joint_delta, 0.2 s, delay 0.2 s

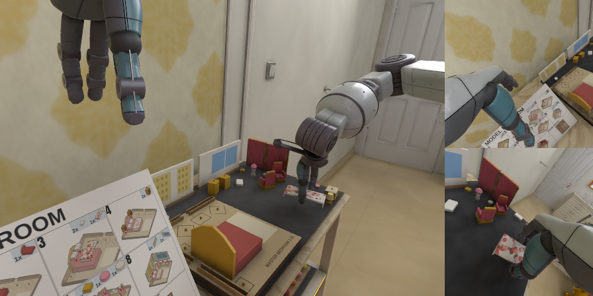R joints 122 39 -114 131 65 -108 160, 545 -166 869, 0 -1 -100, 40 -92 1, 53, tips 21 20 153, 30 93 155, 6 94 154. L joints 90 108 -32 132 98 -74 33, 464 451 1228, 0 0 -100, -100 0 0, 119, tips 22 14 152, 30 -130 154, 6 -130 154. Torso joints 422. Base. Camera 130 564 1287, 70 -63 -34, -65 -76 5

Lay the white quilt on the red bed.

R551469461571351593280485t501516498i500488498m500495499 L499501498502498502501500 T502 B500500500
